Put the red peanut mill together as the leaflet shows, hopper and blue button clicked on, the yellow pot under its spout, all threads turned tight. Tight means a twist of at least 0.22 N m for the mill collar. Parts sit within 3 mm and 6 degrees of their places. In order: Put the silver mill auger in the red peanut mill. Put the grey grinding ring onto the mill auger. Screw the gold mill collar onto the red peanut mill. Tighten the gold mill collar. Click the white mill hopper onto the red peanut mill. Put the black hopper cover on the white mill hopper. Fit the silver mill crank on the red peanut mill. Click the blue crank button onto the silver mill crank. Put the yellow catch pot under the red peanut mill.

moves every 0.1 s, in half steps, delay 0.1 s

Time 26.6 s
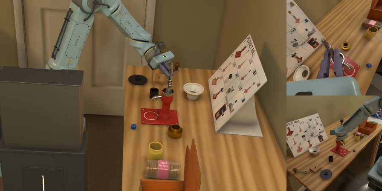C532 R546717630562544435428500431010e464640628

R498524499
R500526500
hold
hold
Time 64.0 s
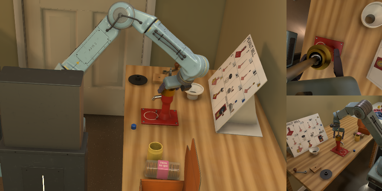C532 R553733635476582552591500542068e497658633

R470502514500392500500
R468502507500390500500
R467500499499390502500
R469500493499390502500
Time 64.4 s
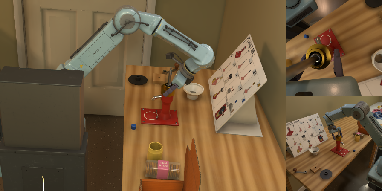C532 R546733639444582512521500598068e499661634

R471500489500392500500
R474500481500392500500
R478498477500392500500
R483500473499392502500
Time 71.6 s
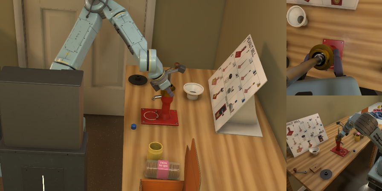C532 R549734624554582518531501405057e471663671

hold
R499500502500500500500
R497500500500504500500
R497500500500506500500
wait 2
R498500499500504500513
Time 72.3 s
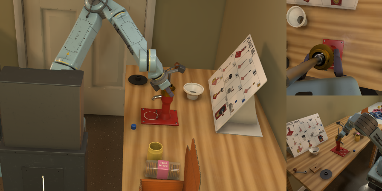C532 R549734624555582518530501405057e471663672

hold
R497498500
hold
hold
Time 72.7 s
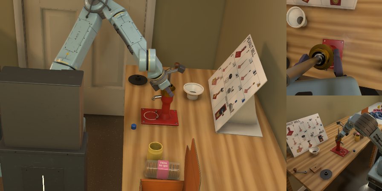C532 R549734623555582517529501404071e471663672

hold
R495492496499500502500
R490478490
R485454487499496504500
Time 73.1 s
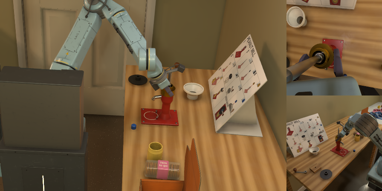C532 R549733623555582516528500404071e470663672

R482436490496492507500
R500426503495492512500
R528430516496492515484
R556448533494488516500
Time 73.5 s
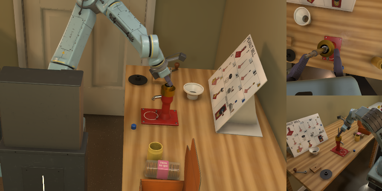C532 R547719622548586517533500406070e464657668

R570466545493486518500
R577486558493486518500
R575500567492486516500
R568514572490486518500
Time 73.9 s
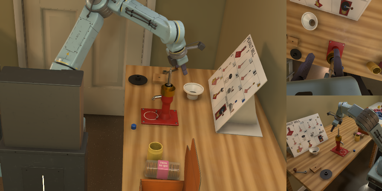C532 R560712631537592517541500409055e473659666

R561524574490486518500
R554534576492486516500e558556517
R547542578492486516500
R540552577489484517500
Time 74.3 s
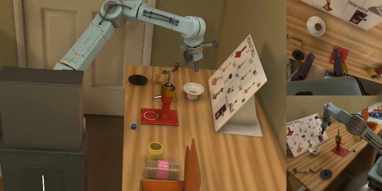C532 R574717647522597513551500414054e486670669

R532560571490486515500
R525570567490486515500
R520578561490486515500
R513582544491488511500
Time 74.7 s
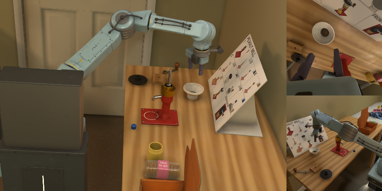C532 R582732665507600505561500421055e496683672

R509580530492490509500
R504560517494494508500
R502540507496496505500
R499518502
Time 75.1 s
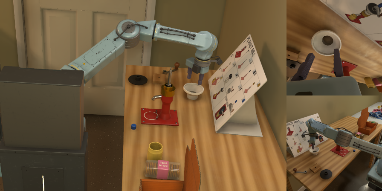C532 R583747671500600500565500424055e502694675

hold
hold
hold
hold
R503512500
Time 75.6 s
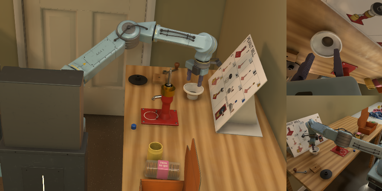C532 R583748671500600500566500425055e502695675

R505524497
R505530497
R504530495
R503522497
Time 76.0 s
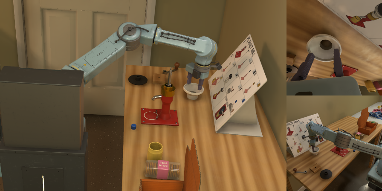C532 R584753670500600500566500425055e503698676

R503510497500500500512
R503502497
hold
hold
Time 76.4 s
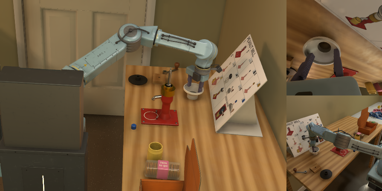C532 R585755669500600500566500425055e504699676

hold
hold
hold
hold
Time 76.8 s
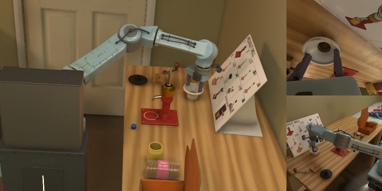C532 R585755669500600500566500425063e504699676

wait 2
R500480500500498500500
R498456499500496500500
R495426493500492500500e494464485
R492406488500490500500e489452478
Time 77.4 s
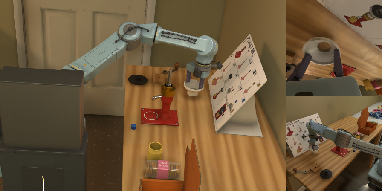C532 R584749669500600500568500426063e503697675

R485396480500486500500e487440471
R480396471502484501500e483438468
R475400464502484501500
R471404460500482500500
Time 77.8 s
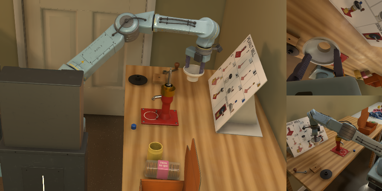C532 R581729665500600500574500433063e500685669

R468408458500480500500
R466410454500482500500
R461414447499482502500
R455418445499482502500
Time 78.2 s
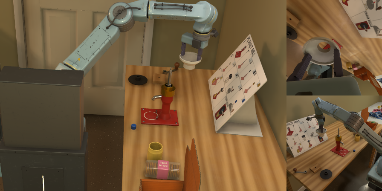C532 R575709656500600500583500444063e494670661

R455424442500482500500
R451428436500482500500
R448440431500482500500
R446456430499486502500
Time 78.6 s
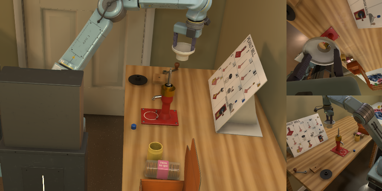C532 R564692642501600500590500457063e485657652

R453486438499488502500
R464518452500492500500
R479552475500494500500
R490574490499496502500
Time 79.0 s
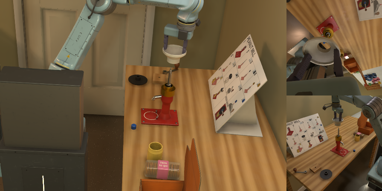C532 R554690628501600500594499466063e475649645

R497588497e504514529
R500588500500500500500
R500570500
R500546497
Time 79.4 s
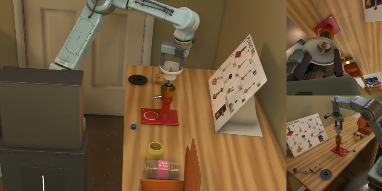C532 R553708628500600500594500467063e475651650

R500520500
hold
hold
hold
hold
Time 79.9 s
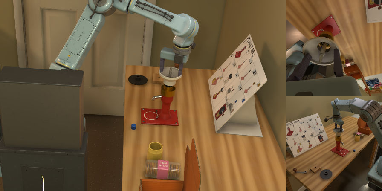C532 R553712628500600500594500467063e476652652

R500502500
R500508500
R499510502
R499510502
R500510500
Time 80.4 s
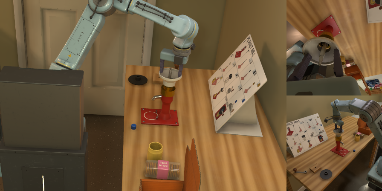C532 R553714628500600500594500467063e476652652

R500512500
R500512500
R500512500
R500512500
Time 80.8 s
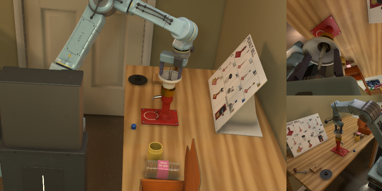C532 R553716628500600500594500467063e477653653

R500510500
R500510500
R500512500
R500516500
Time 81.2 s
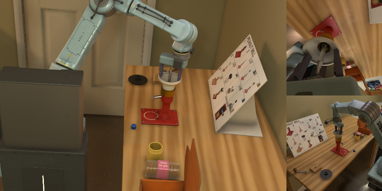C532 R553718628500600500594500467063e477653653

R502520501
R502526501
R502530501
R502532501
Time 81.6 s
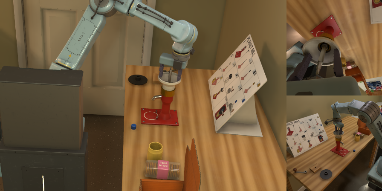C532 R553719628499600501594501467062e478654653

R502534501
R502500501500500500500
R503500503498500499500
hold
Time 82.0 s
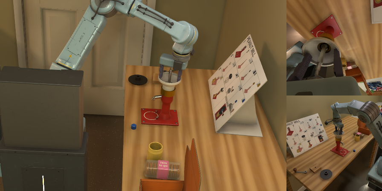C532 R553719628499600501594502467063e478654653

hold
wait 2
R503500503498500499500
hold
hold
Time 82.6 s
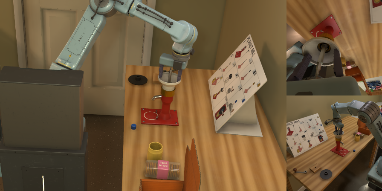C532 R553719628499600500594501467063e477654653

R503500503501500498490
hold
R503500503498500499500
hold
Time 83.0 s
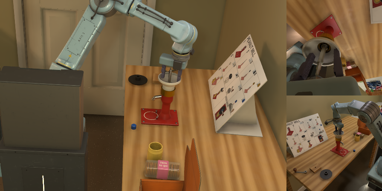C532 R553719628500600500594501467053e477654653

hold
hold
R499490504
R495474506
R497446513
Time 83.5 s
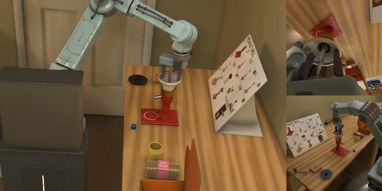C532 R553718628500600500594500467053e477654653

R502428525
R505430551
R504442576
R498470594
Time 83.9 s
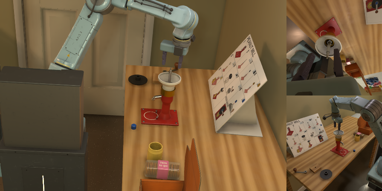C532 R553705634500600500594500467053e473651652

R491496602500500500484
R483518603
R479532597
R473542592
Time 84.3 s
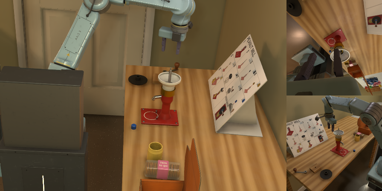C532 R552702653500600500594500467049e470653659

R468550585
R462558580
R460564573
R458566569
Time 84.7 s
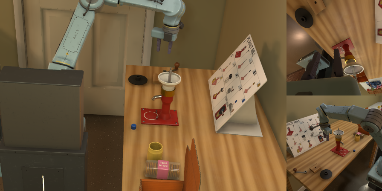C532 R544713674500600500594500467037e463658670

R456568565e462530549
R455572561
R454576556
R452578549
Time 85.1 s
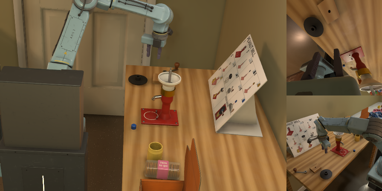C532 R535728689500600500594500467037e455664680

R452580546
R455580538
R462576531
R473558520
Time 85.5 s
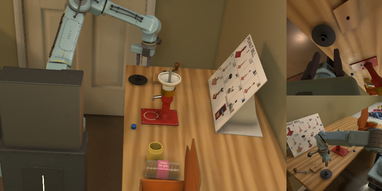C532 R524746699500600500594500467037e447672689

R485538509
R496518502
hold
hold
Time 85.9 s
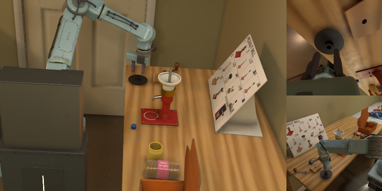C532 R520755702500600500594500467037e445676692

hold
hold
R499510502
R499524502
R499534502
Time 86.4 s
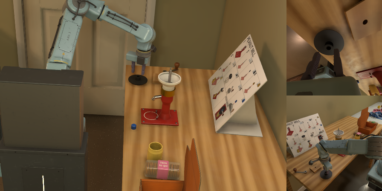C532 R520757702500600500594500467037e445676693

R499536502
R496526502
R494514501
R496504502
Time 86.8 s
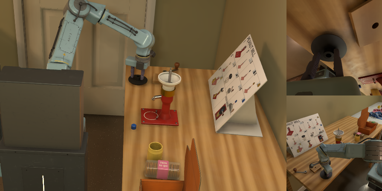C532 R520763702500600500594500467037e446680695

hold
R500500500
R500500500500500500463
R500500500
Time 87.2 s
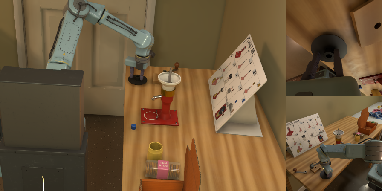C532 R519763702500600500594500467037e445680695

hold
hold
hold
hold
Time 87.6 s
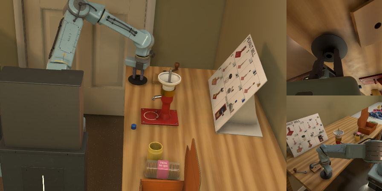C532 R519763702500600500594500467025e445680695

hold
hold
R500480500
R500454497
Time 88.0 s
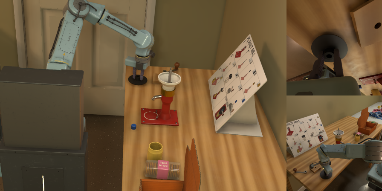C532 R519763702500600500594500467024e445680695

R502424491
R506404487
R511394478
R514394467
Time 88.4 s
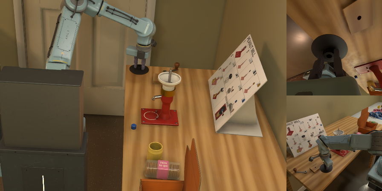C532 R520746700500600500594500467024e444672689

R518400456
R521406447
R525410438e512458451
R528416432
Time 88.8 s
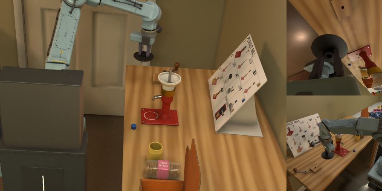C532 R524724690500600500594500467024e445660678

R531424425
R532432417
R534440414
R537444411
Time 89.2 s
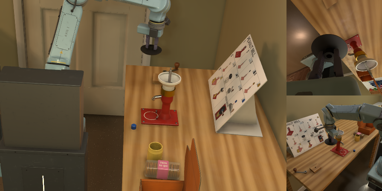C532 R531707673500600500594500467024e450652666

R538452407
R538462404
R540470401
R542480399
